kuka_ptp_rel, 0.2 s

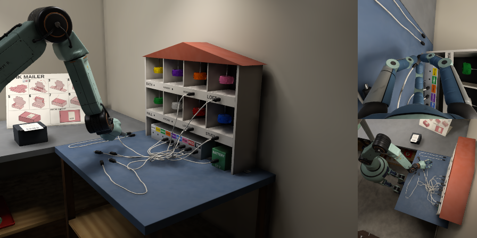R joints -6 34 118 -51 -51 62, 538 213 68, 59 68 -43, 75 -26 61, 10, tips 0 -9 146, 13 8 147, -10 12 146. Torso joints 208. Base. Camera -17 -975 454, 58 78 -24, 80 -59 1

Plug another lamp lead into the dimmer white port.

PTP_REL {A1 -4.51, A2 -0.83, A3 1.38, A4 16.93, A5 3.43, A6 -8.37}
GRIP(0.0)
